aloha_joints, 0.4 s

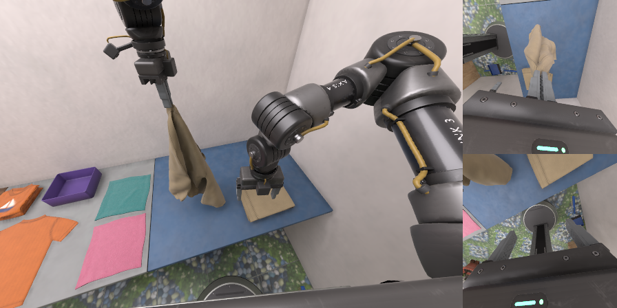R joints 108 15 -101 132 -73 9 -153, 373 -103 391, -1 1 -100, -1 -100 -1, 99. L joints 137 6 -129 76 -73 52 55, 570 150 616, 0 0 -100, 100 -9 0, 3. Torso joints 939. Base. Camera 131 -5 836, 70 -5 -72, -7 -100 0
[2.391, 0.108, -2.252, 1.318, -1.278, 0.915, 0.965, 0.03, 1.891, 0.264, -1.761, 2.304, -1.275, 0.162, -2.663, 0.90, 0.939, 0.000, 0.000, 0.000]

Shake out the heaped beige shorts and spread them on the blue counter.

[2.398, 0.104, -2.264, 1.321, -1.263, 0.925, 0.904, 0.01, 1.866, 0.371, -1.803, 2.283, -1.160, 0.132, -2.616, 0.61, 0.940, 0.000, 0.000, 0.000]
